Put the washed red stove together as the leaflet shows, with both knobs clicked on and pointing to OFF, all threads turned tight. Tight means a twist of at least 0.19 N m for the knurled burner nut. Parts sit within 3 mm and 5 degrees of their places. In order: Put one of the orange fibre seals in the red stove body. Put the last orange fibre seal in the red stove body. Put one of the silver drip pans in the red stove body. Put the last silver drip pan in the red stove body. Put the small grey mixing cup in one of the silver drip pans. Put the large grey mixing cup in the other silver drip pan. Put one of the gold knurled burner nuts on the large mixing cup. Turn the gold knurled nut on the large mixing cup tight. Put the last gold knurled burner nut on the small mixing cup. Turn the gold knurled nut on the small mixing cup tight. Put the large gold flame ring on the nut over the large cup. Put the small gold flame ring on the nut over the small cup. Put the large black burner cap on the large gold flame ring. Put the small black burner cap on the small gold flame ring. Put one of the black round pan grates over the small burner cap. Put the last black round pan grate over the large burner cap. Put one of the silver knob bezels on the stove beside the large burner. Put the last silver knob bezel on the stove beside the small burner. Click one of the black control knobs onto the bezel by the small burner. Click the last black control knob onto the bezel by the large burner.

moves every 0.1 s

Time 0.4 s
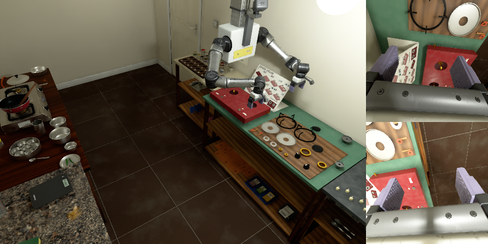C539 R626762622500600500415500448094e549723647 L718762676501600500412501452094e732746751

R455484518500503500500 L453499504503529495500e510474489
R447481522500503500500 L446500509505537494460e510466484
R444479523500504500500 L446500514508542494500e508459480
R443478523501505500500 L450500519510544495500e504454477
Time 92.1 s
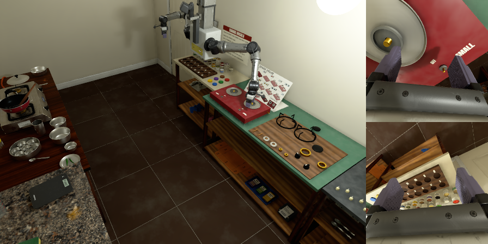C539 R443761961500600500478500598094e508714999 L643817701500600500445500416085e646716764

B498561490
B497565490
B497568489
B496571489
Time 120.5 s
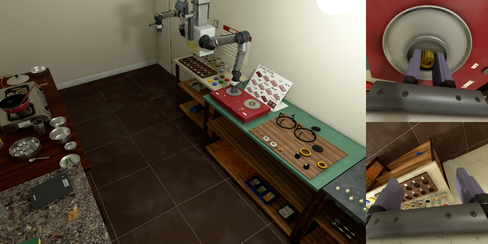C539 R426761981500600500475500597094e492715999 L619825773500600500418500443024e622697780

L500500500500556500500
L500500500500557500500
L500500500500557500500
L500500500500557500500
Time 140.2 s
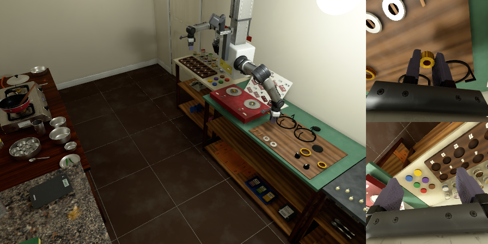C539 R514761880500600500490500600094e587715917 L673814644500600500506500600024e627702629

B509449514
B509442516
B509437518
B509433519
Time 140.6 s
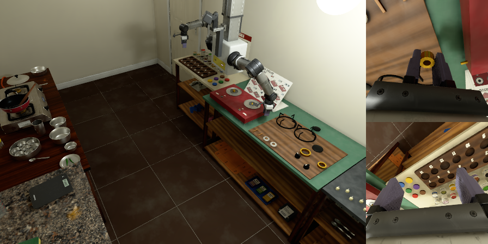C539 R498761894500600500486500599094e568715936 L667815665500600500502500600024e621702650

B508431519
B507431519
B506433518
B505437517
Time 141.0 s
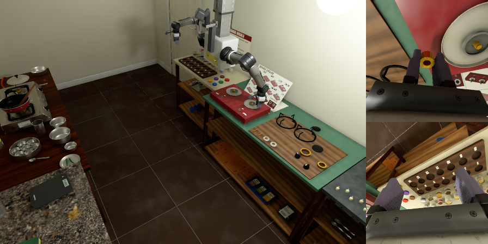C539 R475761916500600500480500598094e545715959 L657815697500600500496500600024e613702676

B504443516
B503450514
B501459512
B500468509
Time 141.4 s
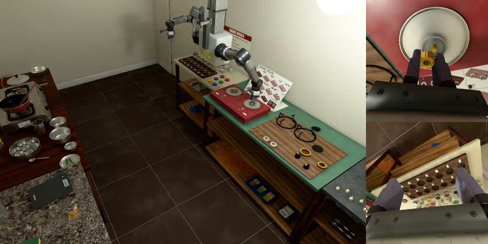C539 R460761929500600500476500597094e528715975 L651815718500600500492500600024e608702696

B501479506
B501490502
hold
hold
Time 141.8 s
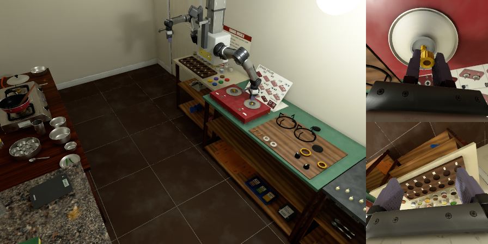C539 R458761931500600500475500597094e523715980 L650815721500600500491500600024e606702701

hold
hold
hold
hold
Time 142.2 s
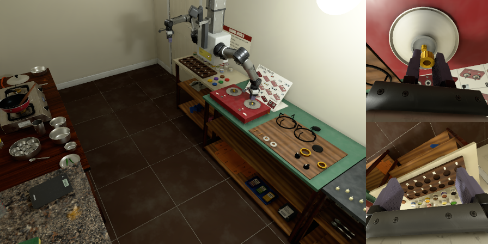C539 R458761931500600500475500597094e524715980 L650815721500600500491500600024e606702701

hold
hold
L503507498
L506515496
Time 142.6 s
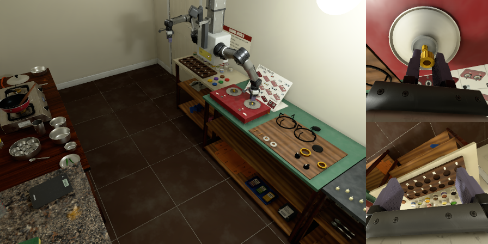C539 R458761931500600500475500597094e523715980 L651817720500600500491500600024e607703701

L505518497
L502516499
L500514500
L500511500
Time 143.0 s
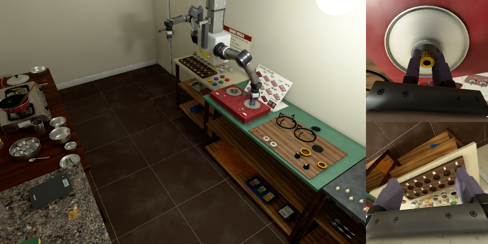C539 R458761931500600500475500597094e523715980 L652823720500600500491500600024e612708701

hold
hold
hold
L499501500500524500500
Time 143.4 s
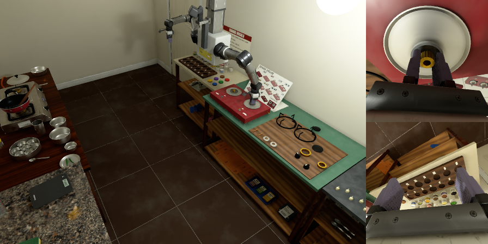C539 R458761931500600500475500597094e523715980 L652824720500600500494500600024e613709700

L499501500500548500500e493505497
L499501500500559500500
L499501500500560500500
L500501501500560500500e502500500
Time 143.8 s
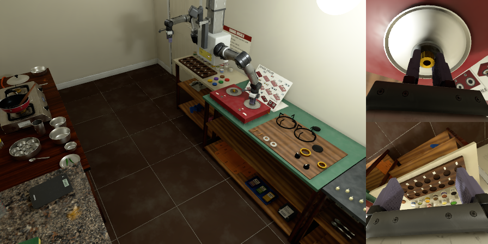C539 R458761931500600500475500597094e523715980 L652824720500600500562500578024e611710699

L500501501500560500500
L500501501500560500500
L500501501500560500500e502499501
L500501500500559500500
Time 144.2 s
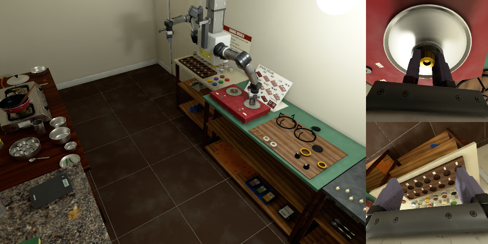C539 R458761931500600500475500597094e523715980 L652824720500600500600500493024e611710700

L500501500501559500500
L500501500500560500500e501500500
L500501500500560500500
L500501500500560500500
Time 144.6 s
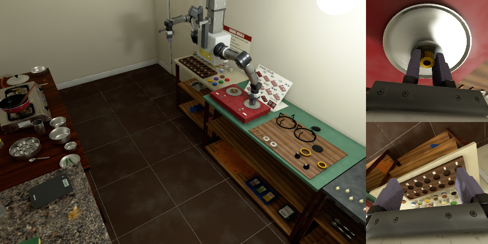C539 R458761931500600500475500597094e523715980 L652824720500600500560500420024e611710700

L500501500500560500500
L500501500500560500500e503499501
L500501500500560500500
L500501500500560500500
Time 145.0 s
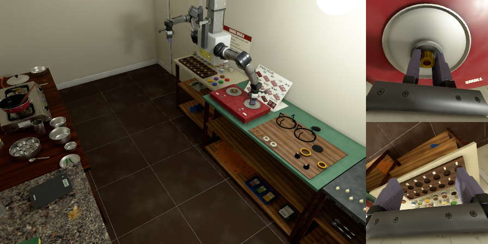C539 R458761931500600500475500597094e523715980 L652824720500600500478500402024e611710700

L500501500500559500500e502500500
L500501500500559500500
L500501500500560500500
L500501500500560500500e500501500
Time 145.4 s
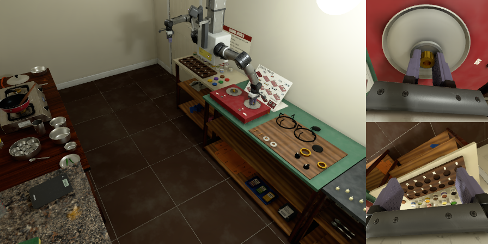C539 R458761931500600500475500597094e523714980 L652824720500600500412500453024e611711699

L500501500500560500500e503498501
L500501500500560500500
L500501500500560500500
L499501500500560500500
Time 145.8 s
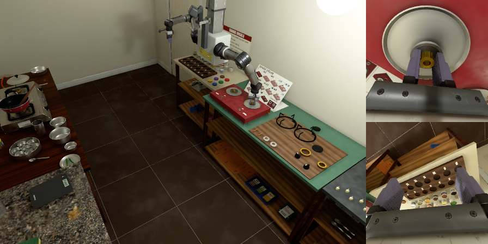C539 R458761931500600500475500597094e523714980 L652824720500600500407500536024e611711699

L499501500500556500500
L499501500500536500500
L500501500500514500500
hold
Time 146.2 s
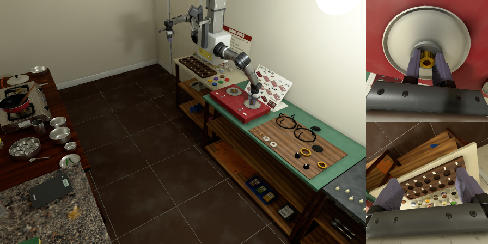C539 R458761931500600500475500597094e523714980 L652824720500600500431500572024e609712699

hold
L500501500500499500510
L500501500500499500508
hold
L500501500500500500500
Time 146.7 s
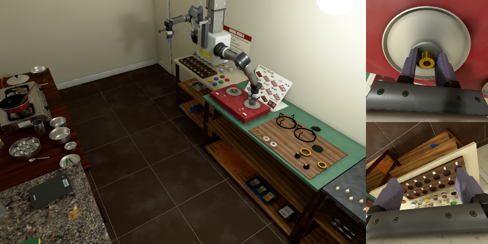C539 R458761931500600500475500597094e523714980 L652825720500600500430500572034e610712699

L500500500500496500500
L500499499500476500500e499499500
L500499500500454500500
L500500500500443500500
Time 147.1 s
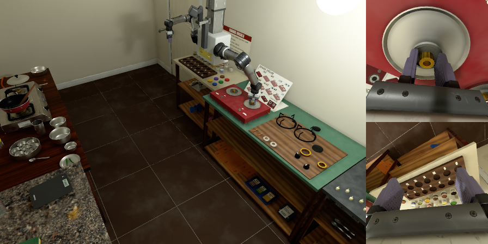C539 R458761931500600500475500597094e523715980 L652824720500600500411500545032e610711699

L500500500500441500500
L500500500500441500500
L500500500500441500500e504496502
L500500500501441500500
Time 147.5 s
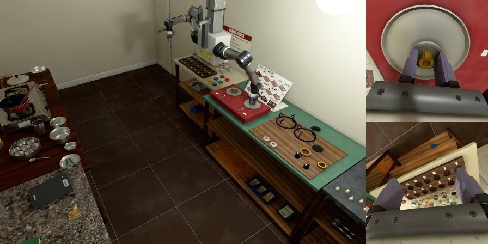C539 R458761931500600500475500597094e523715980 L652824720500600500412500453032e613709700

L500500500501441500500
L500500500500441500500
L501500501500440500500
L500500501500440500500
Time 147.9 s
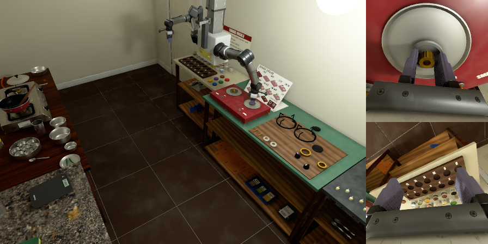C539 R458761931500600500475500597094e523715980 L652824720500600500478500402032e616707702

L500500500500441500500e505497502
L500500500500441500500
L500500500500441500500
L500500500500441500500
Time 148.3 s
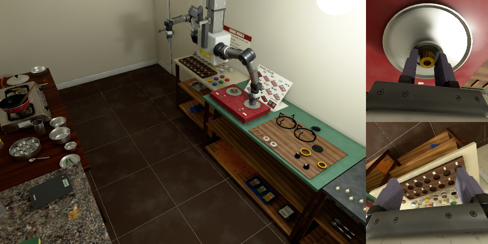C539 R458761931500600500475500597094e523714980 L652824720500600500559500419032e619705703

L500500500500441500500
L500500500500440500500e505497503
L500500499500440500500
L500500499500441500500
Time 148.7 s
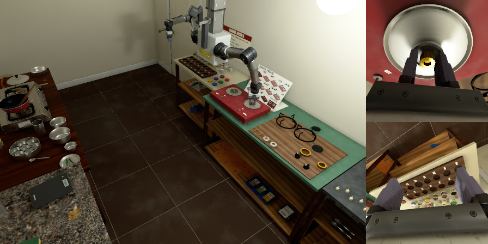C539 R458761931500600500475500597094e523715980 L652824720500600500600500492032e622704705

L500500500500441500500
L500500500500441500500
L500500500500441500500e506496504
L500500500500440500500
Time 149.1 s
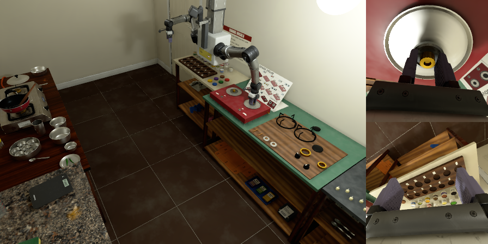C539 R458761931500600500475500597094e523715980 L652824720500600499571500570032e625702707

L500500500501440500500
L500500500500441500500
L500500500500441500500e507497504
L500500500500441500500
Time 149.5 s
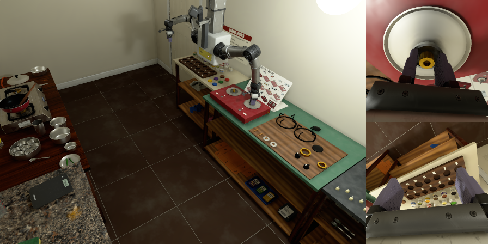C539 R458761931500600500475500597094e523715980 L652824720500600500493500600032e629701709

L500500500500445500500
L500500500500464500500
hold
hold
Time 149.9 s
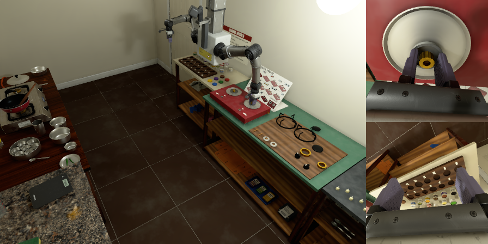C539 R458761931500600500475500597094e523715980 L652824720500600500453500588032e631700711

hold
L500500500500500500488
hold
L500500500
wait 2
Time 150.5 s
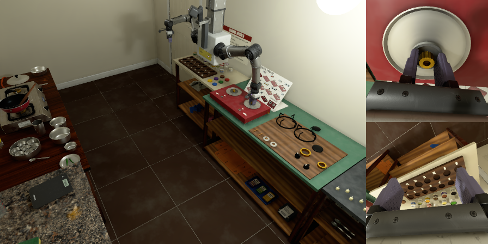C539 R458761931500600500475500597094e523715980 L652824720500600500453500588026e631700711

hold
hold
hold
L500500500500513500495
L500500500500535500500
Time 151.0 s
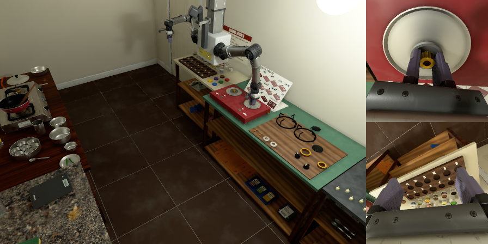C539 R458761931500600500475500597094e523715980 L652824720500600500459500591024e631700711

L500500500500552500500
L500500500500558500500
L500500500500558500500e489505493
L500500500500558500500
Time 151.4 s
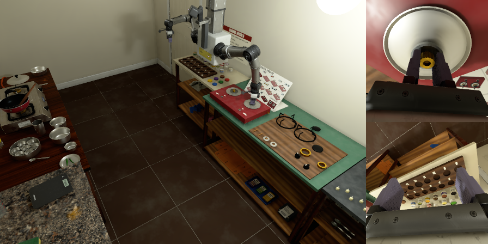C539 R458761931500600500475500597094e523715980 L652824720500600500535500594024e627701708

L500500500500558500500
L500500500500559500500
L500500500500558500500e490505494
L501500500500558500500
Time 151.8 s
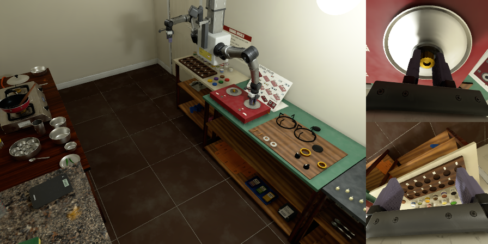C539 R458761931500600500475500597094e523715980 L652825720500600500593500536024e624703706

L500500500500559500500
L500500500500559500500
L500500500500558500500
L500500500500558500500
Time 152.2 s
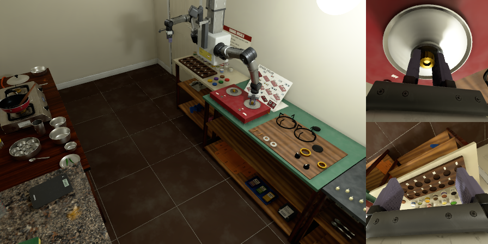C539 R458761931500600500475500597094e523715980 L652825720500600500589500454024e621704704

L500500500500558500500e491505495
L500500500500558500500
L500500500500559500500
L500500500500559500500
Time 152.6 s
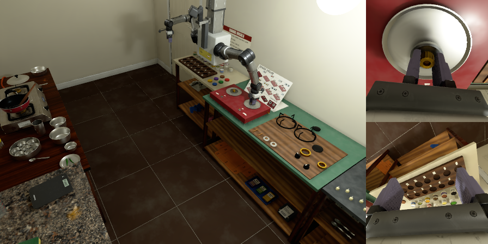C539 R458761931500600500475500597094e523714980 L652825720500600500525500403024e618706703

L500500500500558500500
L500500500500558500500
L500500500500559500500e491505496
L500500500500559500500
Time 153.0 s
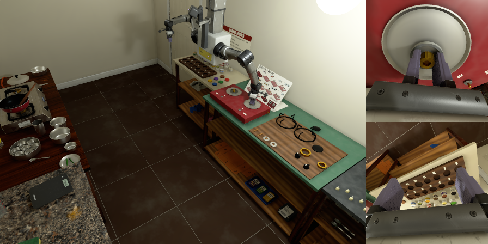C539 R458761931500600500475500597094e523715980 L652825720500600500444500417024e615708701

L500500500500558500500
L500500500500558500500
L500500500500559500500
L500500500500559500500e491506496
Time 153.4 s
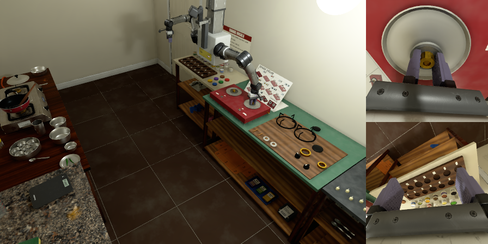C539 R458761931500600500475500597094e523715980 L652825720500600500403500476024e613710700

L500500500500558500500
L500500500500558500500
L500500500500546500500
L500500500500524500500
